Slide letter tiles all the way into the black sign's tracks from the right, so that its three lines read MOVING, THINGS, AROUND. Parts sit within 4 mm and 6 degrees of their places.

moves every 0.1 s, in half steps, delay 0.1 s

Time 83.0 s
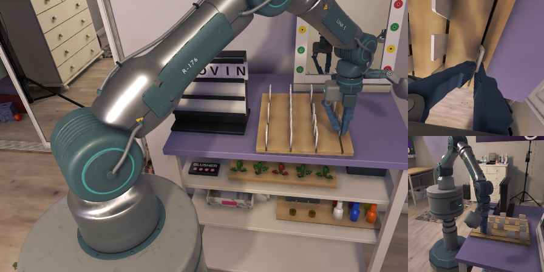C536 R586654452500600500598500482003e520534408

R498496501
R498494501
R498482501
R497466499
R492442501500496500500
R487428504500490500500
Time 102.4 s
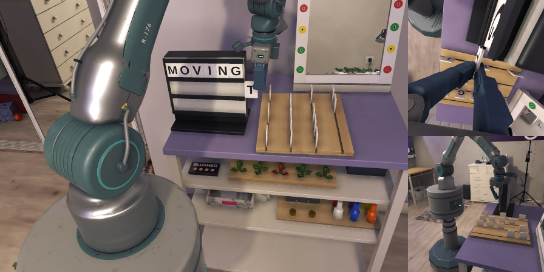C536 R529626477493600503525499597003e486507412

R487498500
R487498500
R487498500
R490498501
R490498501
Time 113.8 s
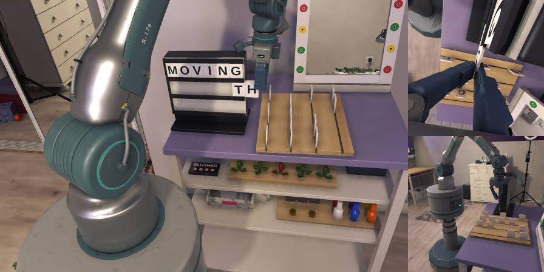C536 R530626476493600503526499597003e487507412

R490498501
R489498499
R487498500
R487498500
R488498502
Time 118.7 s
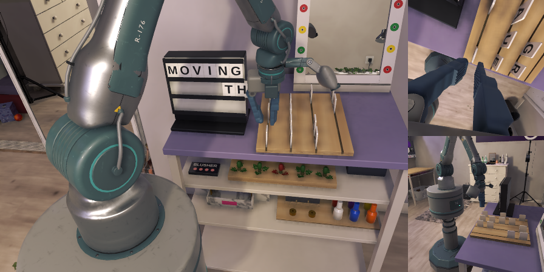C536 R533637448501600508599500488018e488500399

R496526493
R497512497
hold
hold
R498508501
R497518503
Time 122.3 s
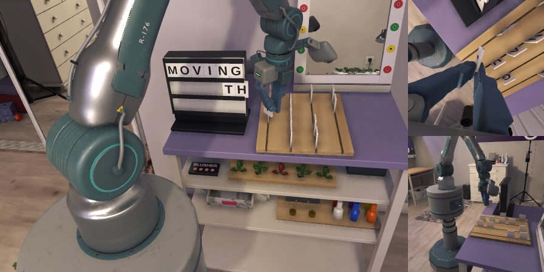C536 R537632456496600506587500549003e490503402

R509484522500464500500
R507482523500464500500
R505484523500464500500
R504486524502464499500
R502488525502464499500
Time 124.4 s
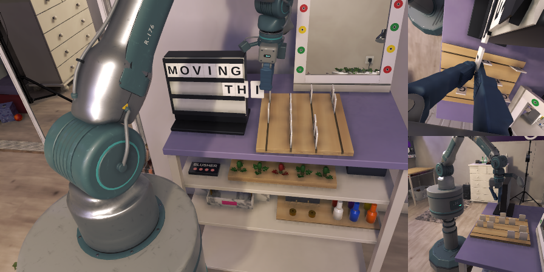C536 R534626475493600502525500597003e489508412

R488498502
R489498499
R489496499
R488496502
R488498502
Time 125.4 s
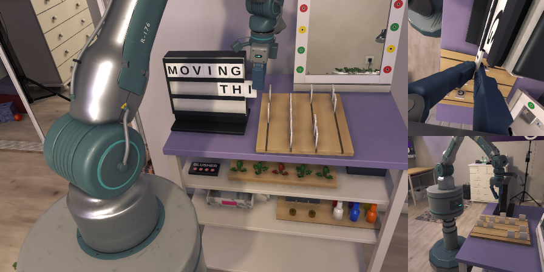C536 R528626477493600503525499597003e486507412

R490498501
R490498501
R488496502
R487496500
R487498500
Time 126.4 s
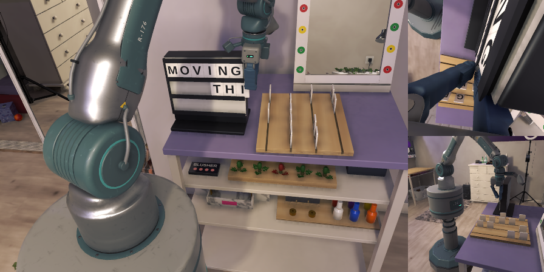C536 R523626478493600503525499597003e483505412

R499498498
hold
R499498498500500500512
hold
hold
hold
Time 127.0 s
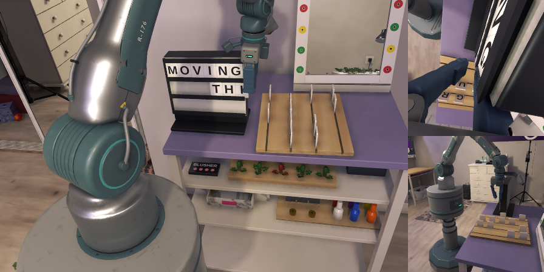C536 R523626478493600503525499597018e483505412

hold
R508496498
R521494500
R540494500500504500500
R551496500500510500500
R546498504500522500500
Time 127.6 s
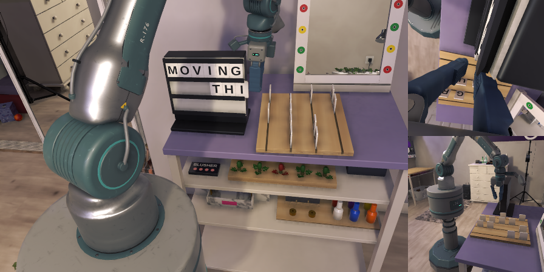C536 R529626478493600503527499596018e485507413

R533498506499532498500
R525500507499536498500
R524500509500536500500
R526500508500536500500
R526502508500536500500
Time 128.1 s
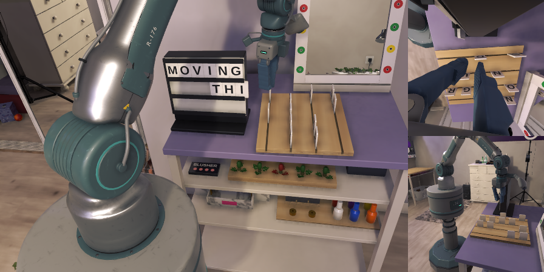C536 R537626481494600504554500584018e490510414

R524502509501538497500
R523502512501538497500
R522502510500536500500
R524504509500536500500
R525504511500536500500
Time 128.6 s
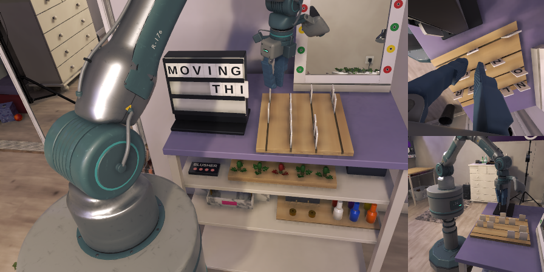C536 R544628483496600506579500561018e493514416

R523504512500536500500
R522508510500536500500
R522508510499536498500
R520510510499536498500
R518512511500536500500
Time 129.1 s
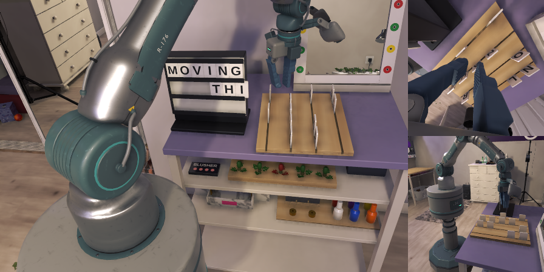C536 R551630486498600507595500531018e497518418

R518514509500536500500
R518514509500538500500
R516516510500538500500
R515518508500536500500
R515528508499530498500
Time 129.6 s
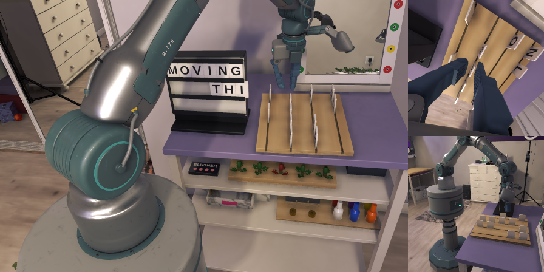C536 R555634489500600507600500500018e500524421

R513534508501524497500
R508534504
R502524499500504500500
R499512498
hold
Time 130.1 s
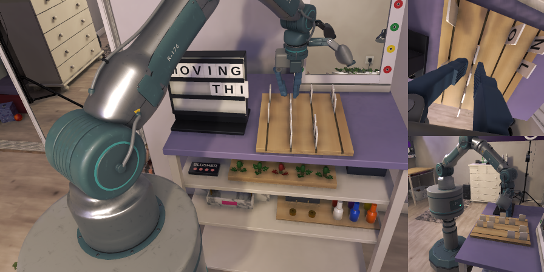C536 R558643491501600507598500482018e503530424

hold
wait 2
R499508498
R499518498502500499500
R499530498
R497534499
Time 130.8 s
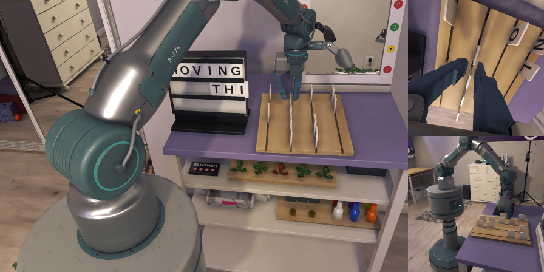C536 R558646491502600508598500482018e503531424

R493534498
R494526500
R494516500
R496508499
hold
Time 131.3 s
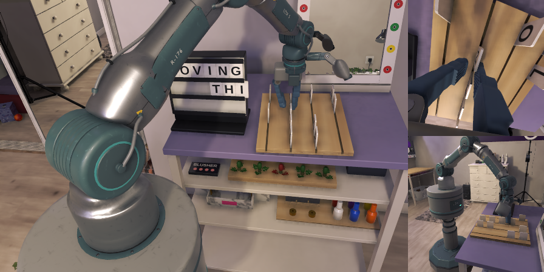C536 R558654491502600508598500482018e504535426

R497498499
R497496499500500500482
hold
hold
R499498498
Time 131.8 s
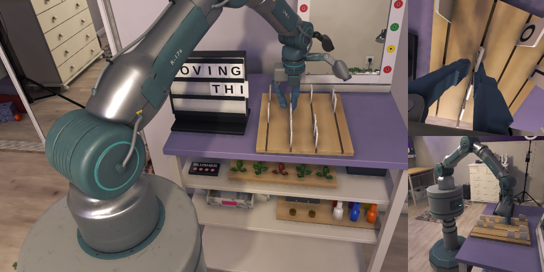C536 R557654491501600508598500482005e504535426

hold
hold
R499496498
R497484499
R498468501
R497450499500496500500
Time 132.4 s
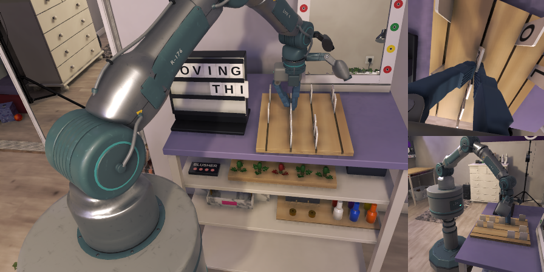C536 R557653491501600508598500482003e504534426

R497442499500490500500
R497446499500478500500
R497458497500468500500
R496466495500464500500
R495470491501464502500
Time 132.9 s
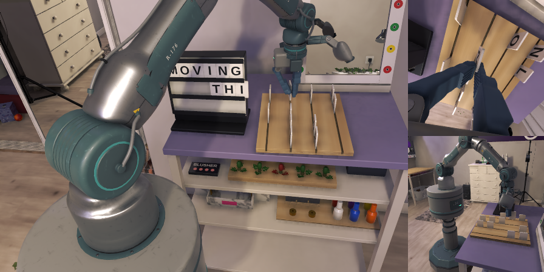C536 R557641491501600508600500493003e502528423

R492472488501464502500
R491472486500464500500
R490474482500466500500
R488476481500466500500
R487476479500464500500
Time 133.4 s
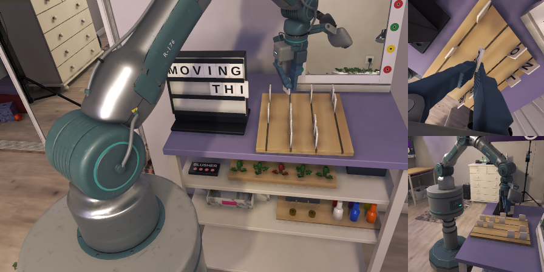C536 R556634488498600507596500527003e501524420

R485478480500464500500
R485480480500464500500
R482484478500464500500
R482484478500464500500
R480484477500464500500
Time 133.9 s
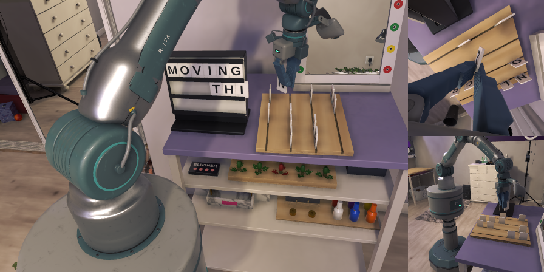C536 R552629483495600506580500560003e498518416

R478486478499464503500
R477488480501464502500
R475492481500464500500
R473492481500464500500
R472494484500464500500
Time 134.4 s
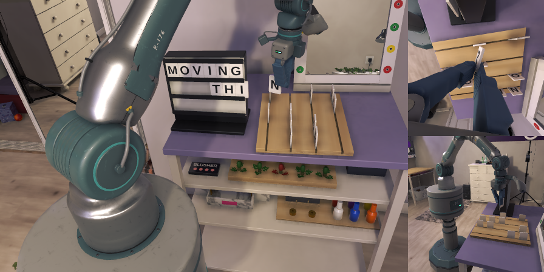C536 R547626477493600504556500583003e495513413

R470496486500464500500
R465498490500468500500
R458500493498474501500
R461502498498484501500
R471502501
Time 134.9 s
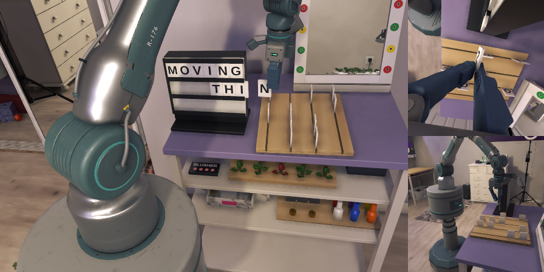C536 R538626475493600501528501596003e491509412

R485502501
hold
hold
hold
R497496499502500499500
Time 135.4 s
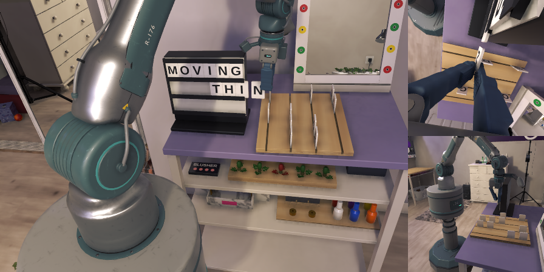C536 R534627475492600501526501597003e489509412

R494496500504500499500
R492496501504500499500
R490496501
R488496502502500499500
R488498502
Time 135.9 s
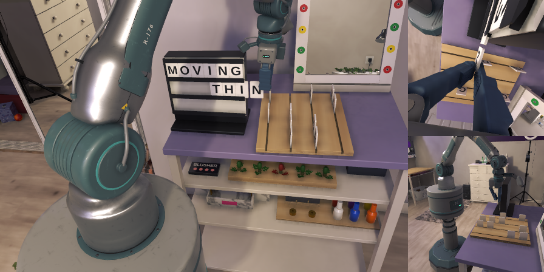C536 R533627475493600503526499597003e488508412

R488498502
R490496501
R490496501
R488498502
R488498502
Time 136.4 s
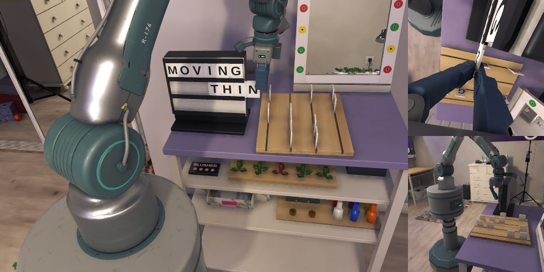C536 R531626476493600503526498597003e487507412

R488498502
R487498500
R487498500
R490498501
R490498501
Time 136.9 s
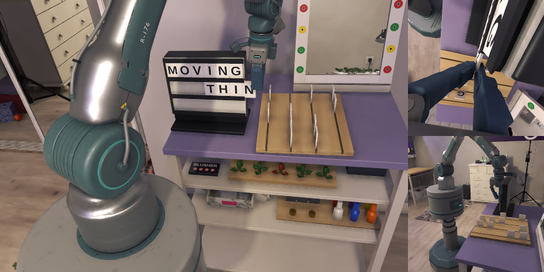C536 R528627477493600503526498597003e485506412

R490498501
R488496502
R488496502
R487498500
R489498499
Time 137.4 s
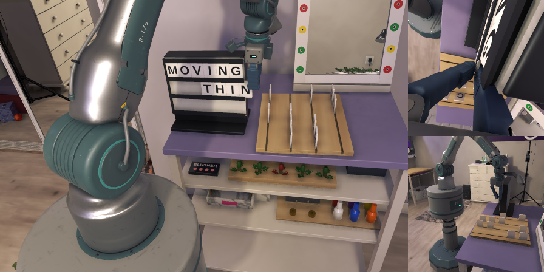C536 R525626478493600503526498597003e484506412

R490498501
R490496501
hold
hold
R499498498
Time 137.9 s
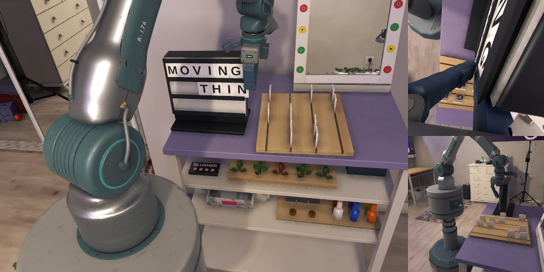C536 R523626478493600503526498597003e483505412

hold
R499498498500500500512
hold
hold
hold
hold
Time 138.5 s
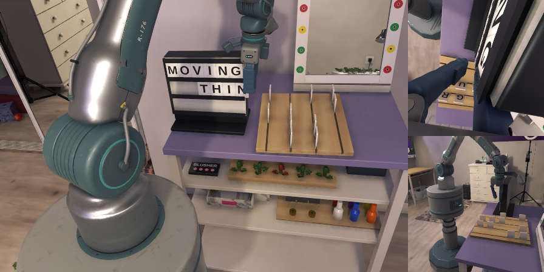C536 R523627478493600503526499597018e483505412

R508496498
R522494497500502500500
R542492493500504500500
R555492488500510500500
R553492483500520500500
R545494483499532498500
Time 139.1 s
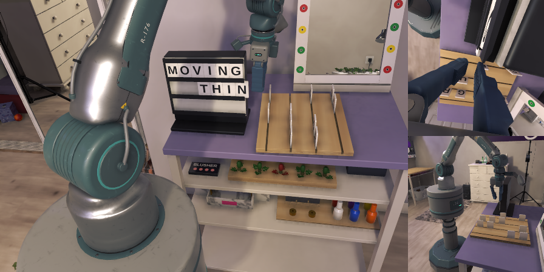C536 R531626477493600503529499596018e487507412

R537494484499536498500
R536496486500538500500
R535498484500538500500
R534500483499536498500
R534500481499536498500
